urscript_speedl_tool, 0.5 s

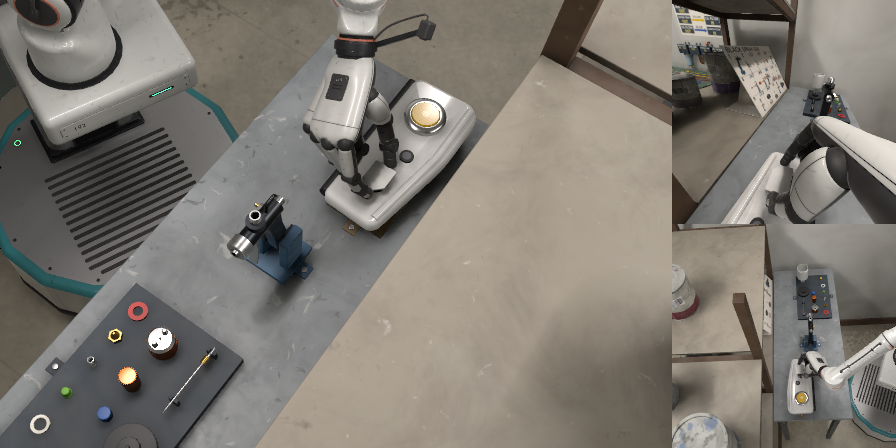R 123 1118 648, 39 87 -31, -58 -3 -82, 30, tips 22 30 177, 22 98 178, 9 63 92, -15 59 82, -31 59 74. Camera 1198, 5 89 45, 100 -5 0

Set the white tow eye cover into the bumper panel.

speedl(in_tool([-0.003, -0.001, 0.004, 0.00, 0.00, 0.00]), a=5)
rq_move(228)
set_thumb([0.000, -0.008, 0.000])
set_index([-0.002, 0.008, 0.000])
set_middle([0.000, 0.000, 0.000])
set_ring([0.000, 0.000, 0.000])
set_little([0.000, 0.000, 0.000])
